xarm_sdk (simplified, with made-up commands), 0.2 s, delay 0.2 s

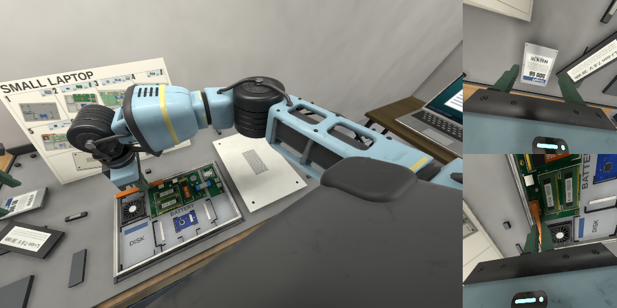R 521 52 62, 0 0 -100, -99 12 0, 7. L 665 365 72, 0 1 -100, -99 12 0, 80. Base. Head -32 50. Camera 191 -41 473, 55 -34 -77, -53 -85 0
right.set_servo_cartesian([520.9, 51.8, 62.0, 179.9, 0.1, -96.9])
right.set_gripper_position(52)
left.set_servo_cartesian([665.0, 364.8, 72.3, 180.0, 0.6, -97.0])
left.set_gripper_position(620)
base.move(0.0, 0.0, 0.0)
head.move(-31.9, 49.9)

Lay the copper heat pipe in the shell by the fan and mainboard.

right.set_servo_cartesian([519.9, 52.4, 51.6, 179.9, 0.2, -96.9])
right.set_gripper_position(0)
left.set_servo_cartesian([665.1, 364.5, 72.5, 180.0, 0.6, -97.0])
